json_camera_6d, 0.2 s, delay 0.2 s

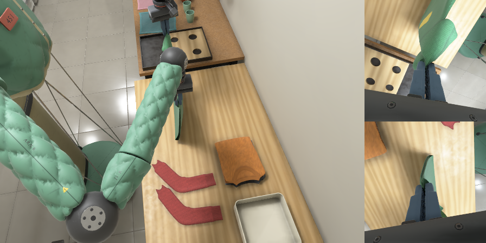R -16 -77 959, 5 55 83, -99 16 -4, 3. L -71 -387 1063, 6 56 83, -93 32 -15, 4. Base. Camera 1073, -6 -55 -83
{"right": {"position": [-0.016, -0.077, 0.959], "rotation": [0.157, 0.817, -0.555, -0.986, 0.160, -0.043], "gripper": 0.003}, "left": {"position": [-0.071, -0.387, 1.063], "rotation": [0.354, 0.764, -0.539, -0.933, 0.325, -0.153], "gripper": 0.004}, "base": [0.000, 0.000, 0.000]}

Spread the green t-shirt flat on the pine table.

{"right": {"position": [0.030, -0.063, 0.994], "rotation": [0.157, 0.817, -0.555, -0.986, 0.163, -0.039], "gripper": 0.004}, "left": {"position": [-0.025, -0.372, 1.097], "rotation": [0.353, 0.764, -0.540, -0.933, 0.326, -0.149], "gripper": 0.004}, "base": [0.000, 0.000, 0.000]}
